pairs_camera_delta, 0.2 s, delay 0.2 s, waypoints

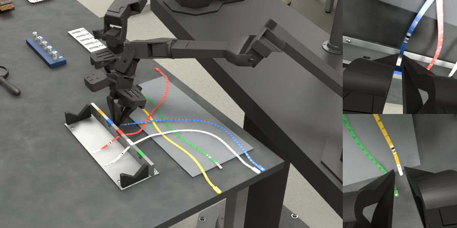R -146 -88 1516, -1 81 59, -85 31 -43, 16. L -141 20 1374, -26 87 42, 57 49 -66, 6. Camera 859, 1 -81 -59

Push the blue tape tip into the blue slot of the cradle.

R: position x=+0 y=+0 z=+0 rotation rx=-0.1 ry=-0.4 rz=-0.2 grip=+1 | L: position x=-2 y=-2 z=-1 rotation rx=+0.1 ry=+0.0 rz=+0.4 grip=-1
